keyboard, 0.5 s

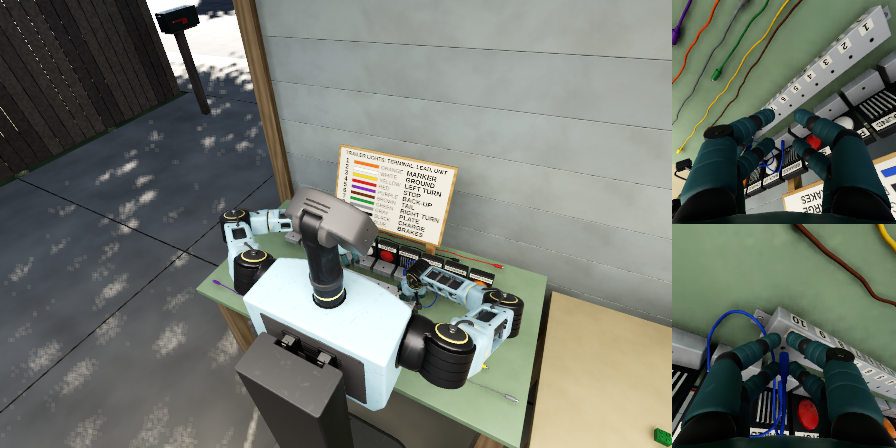R 183 1090 811, -3 95 32, -100 -2 -6, 4, tips 19 -10 131, 19 10 131, -19 11 131, -19 -11 131. L -28 953 878, 20 98 6, -27 0 96, 19, tips 19 18 131, 19 -17 131, -19 -18 131, -19 18 131. Base. Camera 1154, -6 66 75, 100 9 0

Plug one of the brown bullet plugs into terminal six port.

R> f8 x1 L> x1
